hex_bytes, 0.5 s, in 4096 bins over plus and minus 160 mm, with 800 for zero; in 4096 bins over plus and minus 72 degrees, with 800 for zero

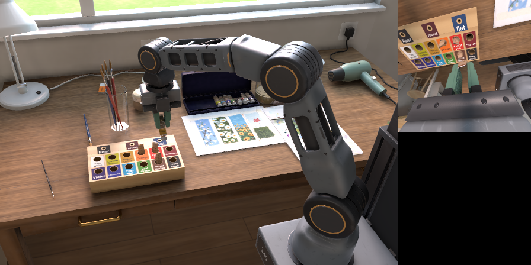R -83 626 866, 3 100 -4, 97 -2 25, 15. Base. Camera 794, 2 61 79, 100 -3 0

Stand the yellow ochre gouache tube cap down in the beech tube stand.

8193C097B800B09805FFF800800800
